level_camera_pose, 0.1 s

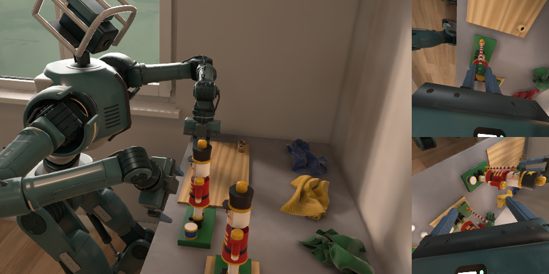R -55 522 789, 33 73 60, 18 -67 72, 110. L 10 548 1053, -2 98 -18, 99 0 -11, 21. Base. Camera 1501, 2 41 91, 100 -5 0
R486631447533573560518433572110 L503637513498598482599500489021 B500500500

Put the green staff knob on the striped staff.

L502638513497598482599501489013
